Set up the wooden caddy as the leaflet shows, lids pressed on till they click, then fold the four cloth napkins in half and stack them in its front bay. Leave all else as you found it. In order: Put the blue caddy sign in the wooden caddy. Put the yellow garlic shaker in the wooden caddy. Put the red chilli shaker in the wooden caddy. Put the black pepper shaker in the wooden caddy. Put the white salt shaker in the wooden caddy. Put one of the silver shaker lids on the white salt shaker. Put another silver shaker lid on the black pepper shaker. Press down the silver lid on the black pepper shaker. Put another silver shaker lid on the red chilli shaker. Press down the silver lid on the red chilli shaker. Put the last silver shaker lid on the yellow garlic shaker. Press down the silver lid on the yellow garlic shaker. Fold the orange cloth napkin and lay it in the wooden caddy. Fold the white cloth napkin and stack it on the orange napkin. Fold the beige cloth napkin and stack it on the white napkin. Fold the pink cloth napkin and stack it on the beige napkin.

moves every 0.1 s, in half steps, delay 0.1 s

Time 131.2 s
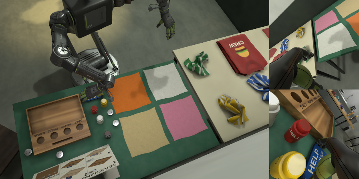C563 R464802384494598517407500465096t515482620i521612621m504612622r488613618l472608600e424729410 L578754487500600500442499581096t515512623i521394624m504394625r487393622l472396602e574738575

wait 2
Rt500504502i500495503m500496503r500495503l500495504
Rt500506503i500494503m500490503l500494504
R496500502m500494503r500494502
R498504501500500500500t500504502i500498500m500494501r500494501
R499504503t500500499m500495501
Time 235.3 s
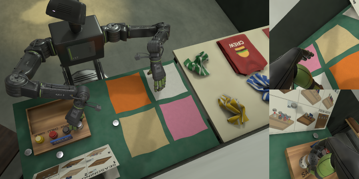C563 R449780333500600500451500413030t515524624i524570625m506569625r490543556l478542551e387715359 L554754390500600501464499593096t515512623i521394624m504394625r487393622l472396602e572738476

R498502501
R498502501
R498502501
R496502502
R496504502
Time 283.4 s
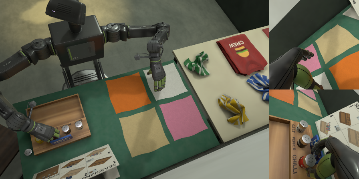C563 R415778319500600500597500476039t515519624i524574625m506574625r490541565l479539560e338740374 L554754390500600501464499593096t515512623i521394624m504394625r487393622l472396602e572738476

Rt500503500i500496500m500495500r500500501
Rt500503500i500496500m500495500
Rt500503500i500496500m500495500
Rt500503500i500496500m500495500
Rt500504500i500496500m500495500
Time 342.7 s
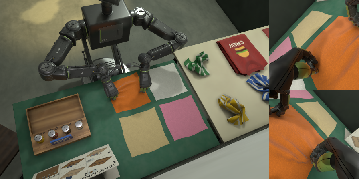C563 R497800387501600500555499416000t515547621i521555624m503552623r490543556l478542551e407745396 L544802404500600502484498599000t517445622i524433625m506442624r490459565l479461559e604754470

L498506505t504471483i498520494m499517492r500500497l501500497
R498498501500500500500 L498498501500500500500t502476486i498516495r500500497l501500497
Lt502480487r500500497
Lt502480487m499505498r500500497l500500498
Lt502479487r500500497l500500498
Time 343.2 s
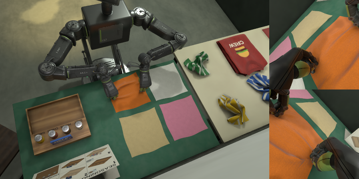C563 R497800387501600500555499416000t515552619i521556625m504546620r490543556l478542551e407745396 L544802404500600502484498599000t517438619i524434625m505453619r490460560l479461555e604754470

Rm501492496 Li497517495l500500498
Rm501497499 Lr500499497l500499498
Lm500504498l500499498
Ri499482493 L499496503
Rt503521488i499481492m500499500 L501490502r499499499
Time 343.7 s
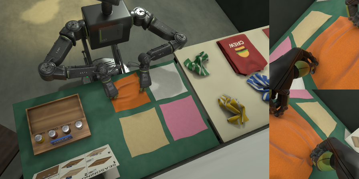C563 R497800387501600500555499416000t516552620i521557625m505542618r490543556l478542551e407745396 L544802404500600502484498599000t516436618i524435625m504454619r491459557l479460552e604754470

L500488500t503489493i498513496m501501500r499499500
Rm499498500 L500492500t501514503i499502499m501488504r500500503l500500503
Rt502521487m499497499 Lt500534507i500491501m500476506r500501504l500501506
L501496502t499541506i500488501m501471506r500501508l500501506
Rt504516490i496487494 Lt498532504
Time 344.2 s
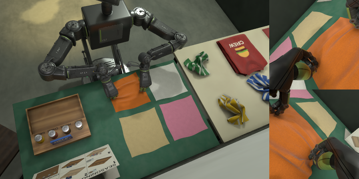C563 R497800387500600500555500416000t516557618i524551624m505541618r490543556l478542551e407745396 L544800403500600502484498599019t516464624i524428626m505433625r490460562l478461557e604753470

Lt499520500m501490501
Lr500500502l501500502
Rt502517490
hold
Rt502517489i495487494
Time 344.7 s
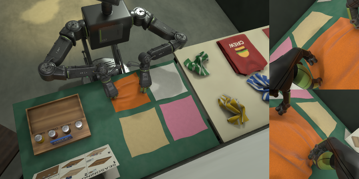C563 R497800387501600500555500416000t517557618i526551624m506542619r490543556l478542551e407745396 L544800403500600502484498599046t515484624i524423626m506423626r490460566l479461560e604753470

Rt502515491i495488495 L499498503t500499500
R499494503t500502498i496494497m500504502r500499503l500500501 L497498504
R499488503501502502500t498484504i497506500m501514505r500498508l500499503 L498498505497500499500
R500484500t498475506i499510501m501519506r500498506l501498505 L497498506
R499482503i500510501m501520507l500499504 L497498506
R495478512t499476507m501518508r500500502 L497498506
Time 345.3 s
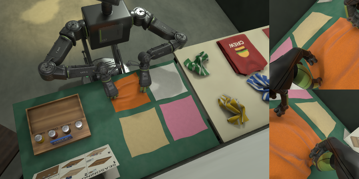C563 R497797388500600500554500416005t516539623i524561625m506557623r490541562l478540556e407743396 L543800404500600501484499599045t515483624i524423626m506423626r490460566l479461560e604753470

R490476524i500503501m501511505r500500502l500500502
R480480543t500496501m500503501r500500502 L498498505
R474490556r500500502l500500502 L497498506
R476506556r500500502 L497498506
R483518544l501500501
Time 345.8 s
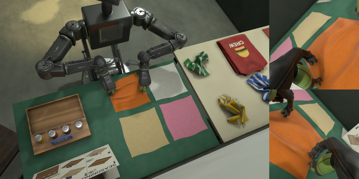C563 R492795399500600500554500416016t515531624i524563626m506562625r490540565l478540559e404743397 L543800406500600501484499599045t515483624i524423626m506423626r490460566l479461560e604753470

R489522526l501499501e500508500 L499500503
R496522514e499506498
R498516505
R499508503
hold
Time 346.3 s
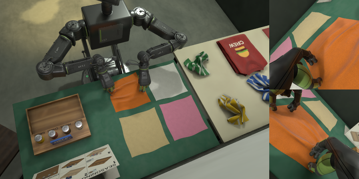C563 R490800402500600500554500416016t515531625i524563626m506562625r490540566l479539560e404745397 L543800406500600501484499599045t515483624i524423626m506423626r490460566l479461560e604753470

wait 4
L501496502
hold
hold
hold
R499500503
R500502500503500501500
R500504500504500503500
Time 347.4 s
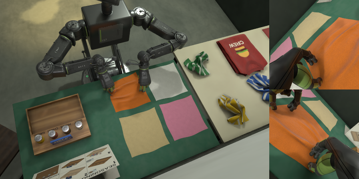C563 R490800402499600501554501416016t515531625i524562626m506562625r490540566l479539560e404745397 L543800406500600501484499599045t515483624i524423626m506423626r490460566l479461560e605753470

R498504501504500503500
R499504503504500503500
R498502505505500504500
R497502511505500504500
R498502517507498505500
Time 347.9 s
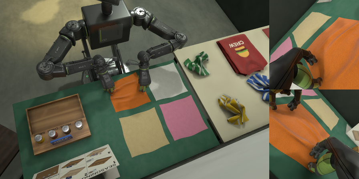C563 R490800402498600504554504416016t515531625i524564626m506562625r490540566l479539560e405744397 L543800406500600501484499599045t515483624i524423626m506423626r490460566l479461560e605753470

R497502524510498506500i499499499 L499498503
R497502527510500506500i499497499
R496500530508500507500
R496498530508500507500i500497499
R497498527507500505500
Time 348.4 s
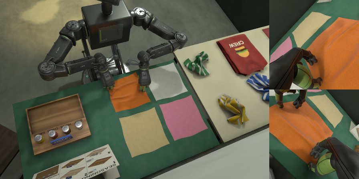C563 R489800410492599512553515417016t515531625i523562625m506562625r490540566l479539560e408743396 L543800406500600501484499599045t515483624i524423626m506423626r490460566l479461560e605753470

R498498522507500505500
R498498517506500503500i500501501
R499500514
R499500510503498501500
R498502508i501500500
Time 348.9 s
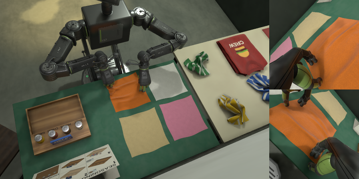C563 R489799413490598516554519418016t515531625i523563626m506562625r490540566l479539560e410743395 L543800406500600501484499599045t515483624i524423626m506423626r490460566l479461560e605753470

hold
hold
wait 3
R500504504
R498506505
R498506505501500502500
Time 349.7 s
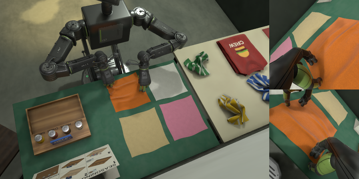C563 R489800413490598516554518418016t515531625i524562625m506562625r490540566l479539560e410743395 L543800406500600501484499599045t515483624i524423626m506423626r490460566l479461560e605753470

R498504508
R497504511504500503500
R496504514
R496504514504500503500
R495504516504498503500
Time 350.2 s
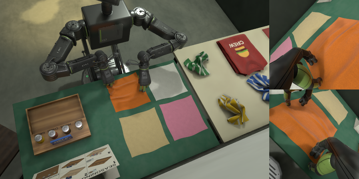C563 R488799414489598517553520417016t515531625i524563625m506562625r490540566l479539560e410743395 L543800406500600501484499599045t515483624i524423626m506423626r490460566l479461560e605753470

R495502516504498503500
R494502515504500503500
R496504514504500503500i500498500
R496502514
R496502514504498503500
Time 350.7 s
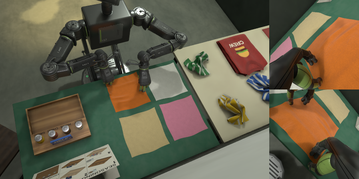C563 R488799417488597519553522418016t515531625i524563626m506562625r490540566l479539560e411743395 L543800406500600501484499599045t515483624i524423626m506423626r490460566l479461560e605753470

R496504514505500504500
R495502512
R495502512504500503500i499498500
R495502512
hold
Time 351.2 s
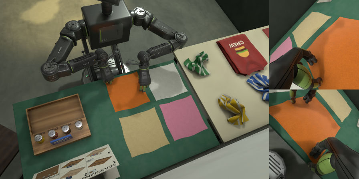C563 R487799419486597521552525419016t515531625i523562626m506562625r490540566l479539560e412743395 L543800406500600501484499599045t515483624i524423626m506423626r490460566l479461560e605753470

hold
hold
R499492498t500497500i500502500m500503500
R501482493t500495500i500505500m500505500
R505478481496500497500t500486500i500515500m500513500 L497498504
